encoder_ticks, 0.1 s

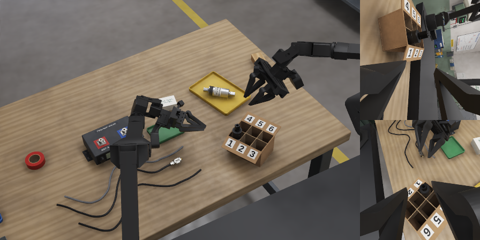R joints 42 12 89 35 50 123, 385 -58 216, 8 67 -74, 99 -13 0, 34. L joints 25 52 58 69 99 127, 432 86 119, -64 -72 -28, -53 14 83, 40. Camera -597 593 1357, 64 -27 -72, -44 -90 -5
2523,2180,3061,2449,2622,3449,34,2337,2638,2706,2830,3174,3490,40

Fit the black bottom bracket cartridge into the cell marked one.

2522,2176,3056,2443,2633,3455,34,2334,2636,2702,2830,3180,3493,40
